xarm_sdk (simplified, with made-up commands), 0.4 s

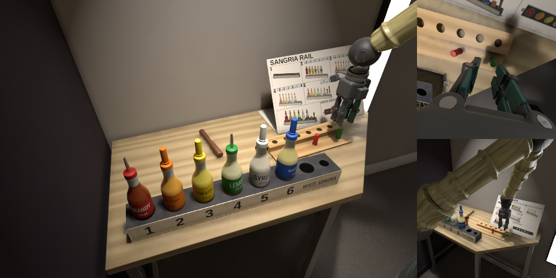R 584 -511 113, 1 1 -100, -30 -95 -1, 34. Camera 208 276 623, 68 -40 -61, -55 -84 -6
arm.set_servo_cartesian([584.1, -511.4, 113.3, -179.2, 0.0, -17.4])
arm.set_gripper_position(258)

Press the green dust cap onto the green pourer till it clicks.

arm.set_servo_cartesian([586.1, -527.5, 96.2, -179.6, 0.2, -17.4])
